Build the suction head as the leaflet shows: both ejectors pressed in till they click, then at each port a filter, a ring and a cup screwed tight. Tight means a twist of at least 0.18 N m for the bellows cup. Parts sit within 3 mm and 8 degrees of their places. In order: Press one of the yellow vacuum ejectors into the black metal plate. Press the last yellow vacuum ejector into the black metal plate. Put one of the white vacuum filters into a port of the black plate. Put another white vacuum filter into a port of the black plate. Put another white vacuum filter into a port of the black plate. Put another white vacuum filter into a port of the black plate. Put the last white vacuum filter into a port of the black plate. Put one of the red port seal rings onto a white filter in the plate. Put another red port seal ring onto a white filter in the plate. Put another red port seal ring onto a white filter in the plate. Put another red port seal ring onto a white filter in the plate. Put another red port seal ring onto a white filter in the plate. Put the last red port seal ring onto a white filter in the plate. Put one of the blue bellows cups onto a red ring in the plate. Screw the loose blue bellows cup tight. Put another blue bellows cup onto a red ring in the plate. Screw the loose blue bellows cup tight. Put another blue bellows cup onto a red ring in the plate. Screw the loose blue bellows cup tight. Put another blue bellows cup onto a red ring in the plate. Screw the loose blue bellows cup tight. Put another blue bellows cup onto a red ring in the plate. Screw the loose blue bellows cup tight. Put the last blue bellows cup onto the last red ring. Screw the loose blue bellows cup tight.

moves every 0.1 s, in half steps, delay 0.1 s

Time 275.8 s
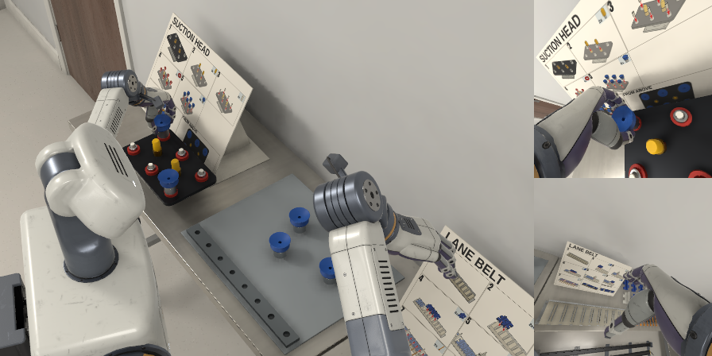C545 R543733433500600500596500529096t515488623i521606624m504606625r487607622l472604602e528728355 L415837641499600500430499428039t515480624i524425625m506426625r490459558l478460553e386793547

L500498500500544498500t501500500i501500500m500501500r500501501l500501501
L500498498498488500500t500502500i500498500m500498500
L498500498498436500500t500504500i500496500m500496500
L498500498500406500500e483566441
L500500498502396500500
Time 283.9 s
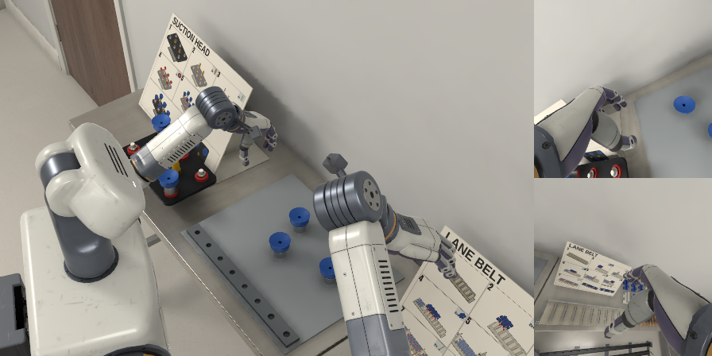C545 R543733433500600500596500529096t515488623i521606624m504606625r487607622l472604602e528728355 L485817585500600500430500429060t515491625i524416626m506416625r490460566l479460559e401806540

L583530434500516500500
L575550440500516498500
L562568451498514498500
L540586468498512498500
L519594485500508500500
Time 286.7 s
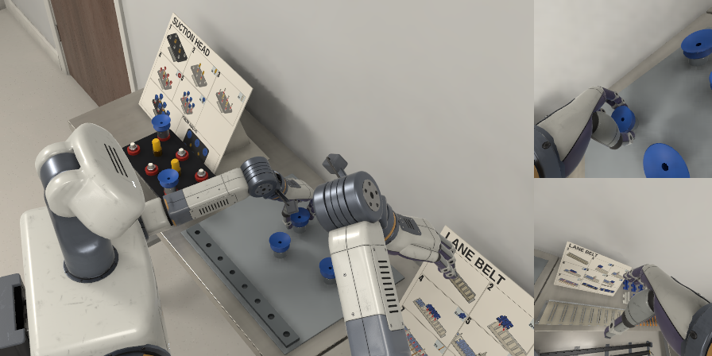C545 R543733433500600500596500529096t515488623i521606624m504606625r487607622l472604602e528728355 L506854569499600500419500441042t515482624i524424625m506424625r490460565l479460559e408816529

Lt501485497m500508498r500500497
Lt501484497i499509499m500510498r500500497l501499498
Ll501499498
L498496500r500500497l501499498
L492474504500494500500r500500497l500500498
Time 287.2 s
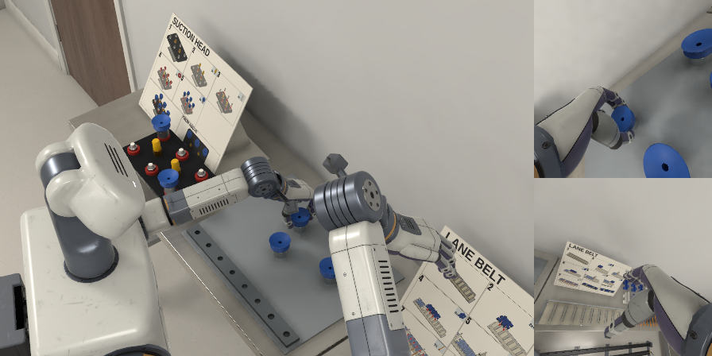C545 R543733433500600500596500529096t515488623i521606624m504606625r487607622l472604602e528728355 L506854569499600500419500441040t515481624i523426626m507426625r490460560l479459554e408816529

L481450511500486500500
L455438526500478500500t500483497r500499497l500500498
L428442538500470500500
L410452547500466500500
L404458551500466500500r499499499l500499499
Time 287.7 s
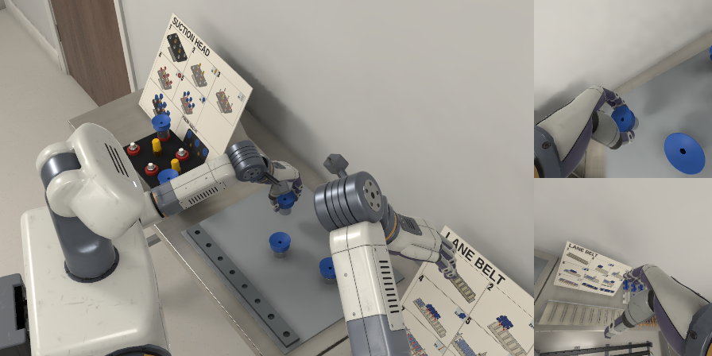C545 R543733433500600500596500529096t515488623i521606624m504606625r487607622l472604602e528728355 L495842575500600500431500428040t515481624i523426626m507426625r490459557l479459552e404814530

L401464555500466500500
L403468553500466502500
L403472553500466502500t502483496r500498499
L401472553500464502500
L401472553500464500500
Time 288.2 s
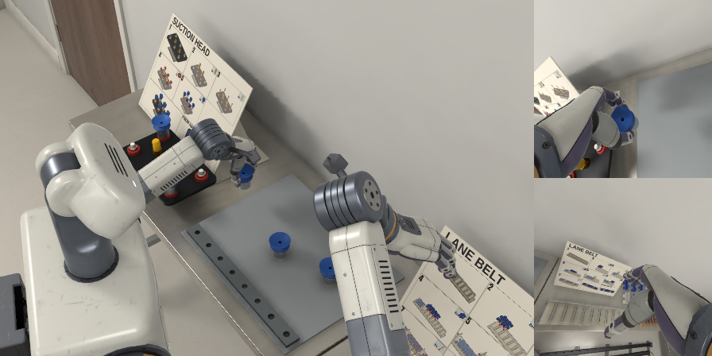C545 R543733433500600500596500529096t515488623i521606624m504606625r487607622l472604602e528728355 L469833589500600500456500410040t515481624i523426626m507426625r490457556l478458551e391812528

L401472553500466500500
L401472553500466502500
L401472553500466502500
L401472555500464502500
L401472553500464502500
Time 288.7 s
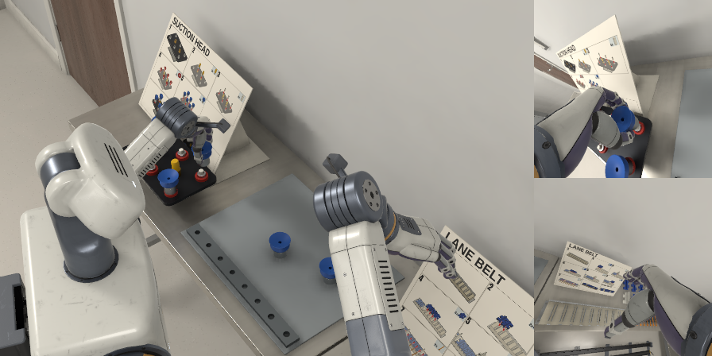C545 R543733433500600500596500529096t515488623i521606624m504606625r487607622l472604602e528728355 L441825603500600500489500401040t515481624i523426626m507426625r490457556l478458551e383810527

L401472555500464502500
L401472553500466500500e485482513
L401476553500466500500e485480515
L399482555502466502500e487482517
L399494555502466502500e491486514
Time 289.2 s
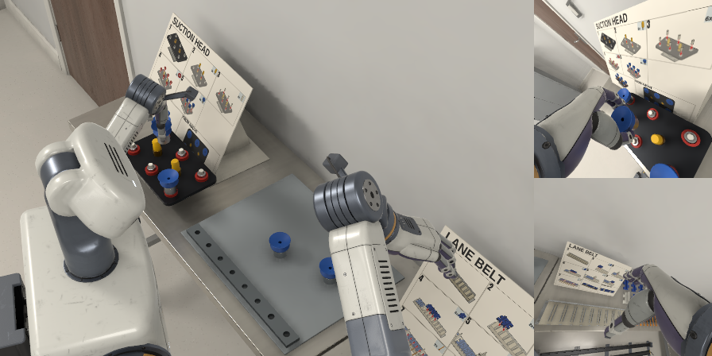C545 R543733433500600500596500529096t515488623i521606624m504606625r487607622l472604602e528728355 L418819616500600499517499401040t515481624i523426626m507426625r490457556l478458551e381807529

L403510553500466502500e495488512
L418540544500466502500e502496504
L440568533500468500500e508508496
L465578518502478500500
L488566507
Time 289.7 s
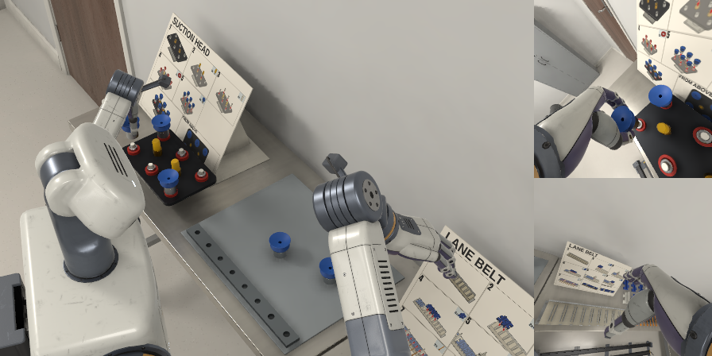C545 R543733433500600500596500529096t515488623i521606624m504606625r487607622l472604602e528728355 L396830628501600499546499411040t515481624i523426626m507426625r490457556l478458551e381806531

L500538500
L502514498500500502500t500486498i500506499m499508498
Lt500488498i500505499m499507498
L502500500
hold
Lm500506499
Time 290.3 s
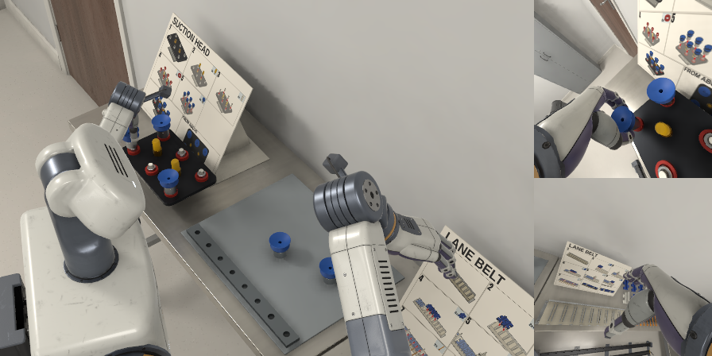C545 R543733433500600500596500529096t515488623i521606624m504606625r487607622l472604602e528728355 L396835628500600500546500411040t515481624i524426625m506426625r490457556l478458551e381807530

hold
L502504502
L502506502
L502508502
L502510500
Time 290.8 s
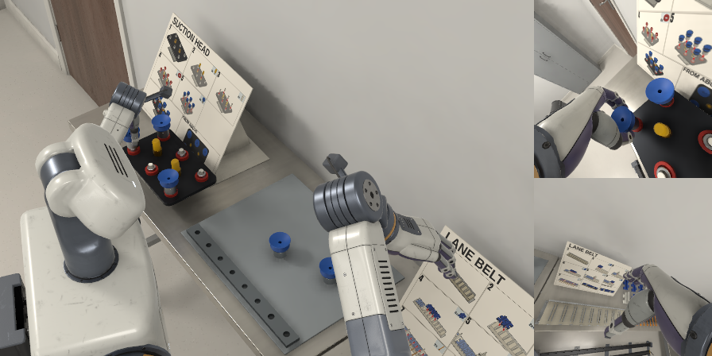C545 R543733433500600500596500529096t515488623i521606624m504606625r487607622l472604602e528728355 L397835628500600500546500411041t514481624i524426625m506425625r490457556l478458551e382807530

L500510500
L500508500
L500498500t502487498m500507498
Lt502486498i499506499
Lm500508498
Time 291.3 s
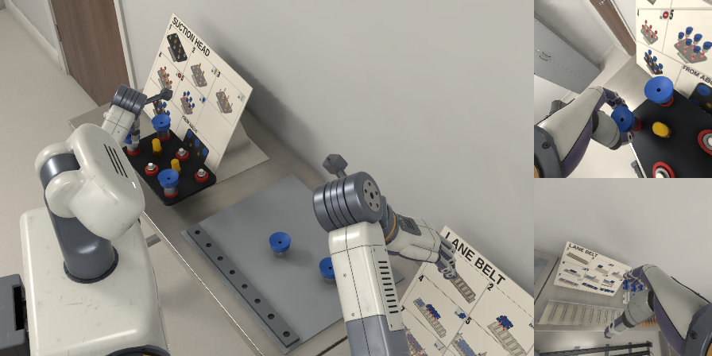C545 R543733432500600500596500529096t515488623i521606624m504606625r487607622l472604602e528728355 L397837628500600500546500411040t514481624i524426625m506425625r490457556l478458551e382808529

hold
hold
hold
L500500500500546500500
L498500498500592498500t502485497
L496500498502612498500t503485497
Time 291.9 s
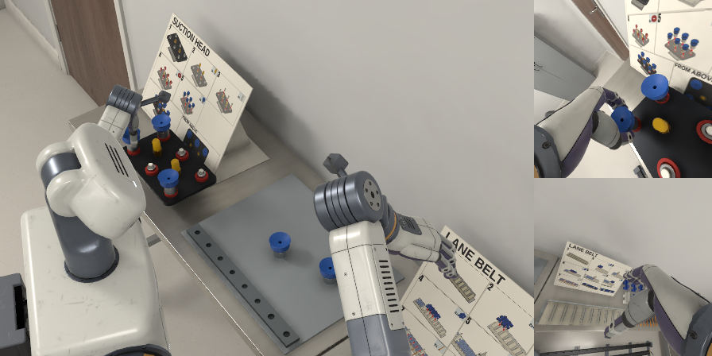C545 R543733433500600500596500529096t515488623i521606624m504606625r487607622l472604602e528728355 L397837628500600499517499402040t515481624i524426625m506426625r490457556l478458551e376806527

L498500498502612498500t502481496i499508498m500510497
L500500500502610498500t501480496i499510498m500511497
L500500500500608498500t501479495
L500498500500592498500
L500498502502572498500t501481496i499509498m500510497
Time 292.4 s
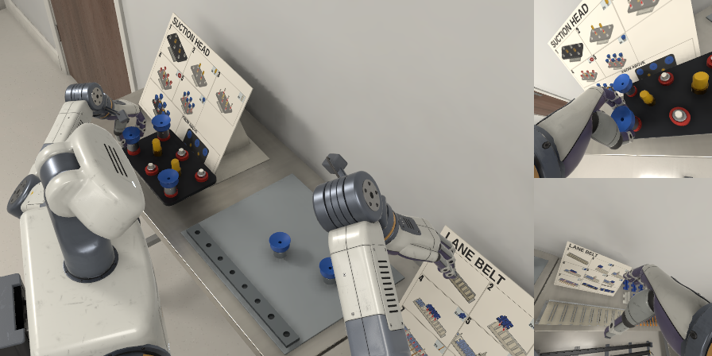C545 R543733433500600500596500529096t515488623i521606624m504606625r487607622l472604602e528728355 L397837628500600499431499427040t516481624i524426625m506426625r490457556l478458551e366794532

L500498500502542500500t500491499i500504500m500504499
L500496500t500501500i500499500m500499500
L500496500500474500500t499502500i500497500m500497500
L500498500500430500500t500504500i500496500m500496500
L500500498500404500500e493540450
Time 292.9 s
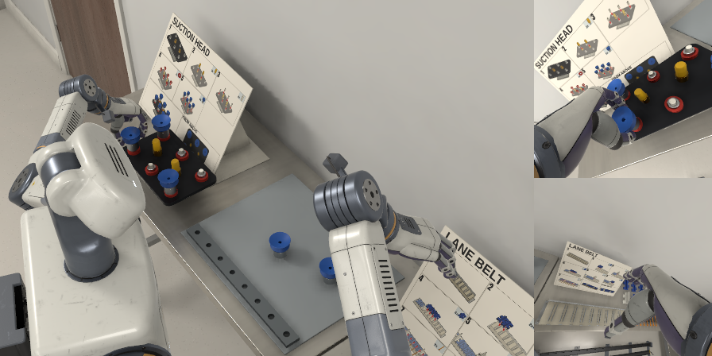C545 R543733433500600500596500529096t515488623i521606624m504606625r487607622l472604602e528728355 L396836628500600500434499425045t516483624i524423625m506423625r490457556l478458551e365794532

L502500498500398500500
L502500500500392500500t500501500m500499500r500501502l500502504
L502500502500388500500t499500500r500502506l500501503
L500500502502384500500t499500500r500502504l501502506
L500502502500382502500r500502506l501501504
